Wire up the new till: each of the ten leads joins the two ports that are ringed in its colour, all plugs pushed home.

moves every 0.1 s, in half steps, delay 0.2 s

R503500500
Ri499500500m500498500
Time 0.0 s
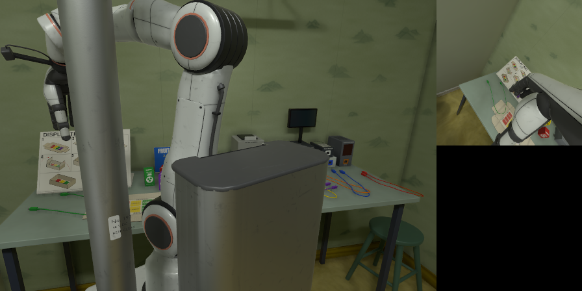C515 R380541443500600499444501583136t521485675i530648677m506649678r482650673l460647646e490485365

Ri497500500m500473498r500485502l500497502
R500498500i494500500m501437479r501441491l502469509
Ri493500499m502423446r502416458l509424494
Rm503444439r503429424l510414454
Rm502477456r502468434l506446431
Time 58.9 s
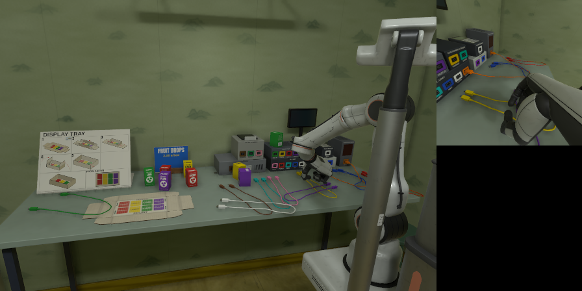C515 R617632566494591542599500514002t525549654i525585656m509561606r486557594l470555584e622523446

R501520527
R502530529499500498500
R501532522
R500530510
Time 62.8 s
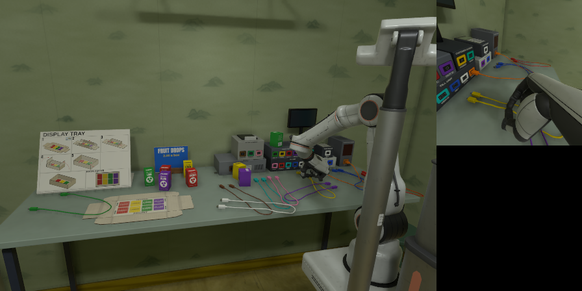C515 R617630573493591541599500516000t525556655i526574657m510564589r486561579l469559573e620524453

R498418527508496501500t500506497
R499420528511498502500i501494497
R500422530513500500500
R500420530516500501500
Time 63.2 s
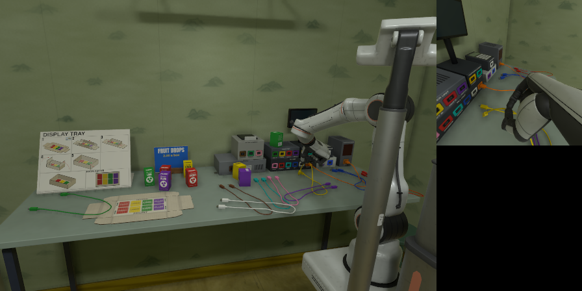C515 R616614578491590544598500520000t525556655i526575658m510564588r486561579l469559572e622523447

R497420530516500501500
R499422528516500501500m500500501
R499422528516500501500i501493496
R501422527516500501500t500508496i502492495
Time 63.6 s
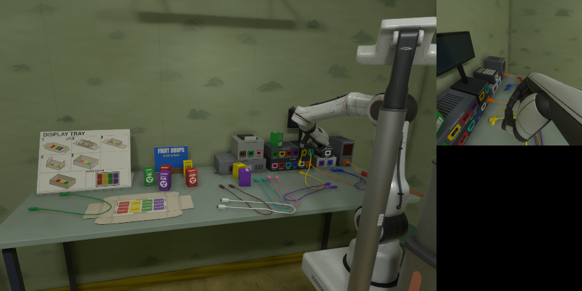C515 R616597585491585552598498520000t525556655i526575658m510564588r486561579l469559572e623523445

R501418524516500501500t500509496i502491495
R500418520517500502500t500508496i502492495
R502418516517500502500t500505498i501494497
R504416512516500501500
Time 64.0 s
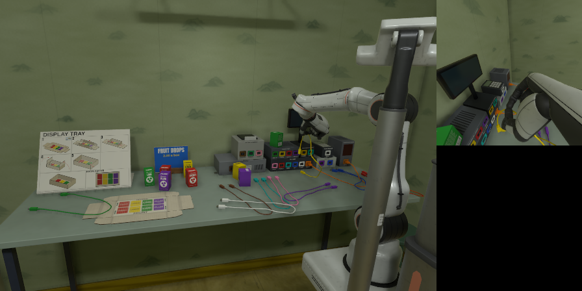C515 R615579592490579561598497520000t525556655i527575657m510564589r486561579l469559572e623523445

R504416509516500501500
R503416510516500501500
R504416512516500501500
R504416509516500501500
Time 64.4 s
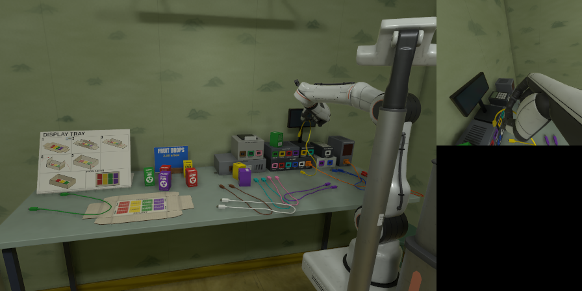C515 R616559596489570571598496519000t525556655i527575658m510564589r486561579l469559572e624523443

R505416506516500501500t500506497
R505414506516500501500t500505497
R505416506516500501500
R505418504517500499500t500506497
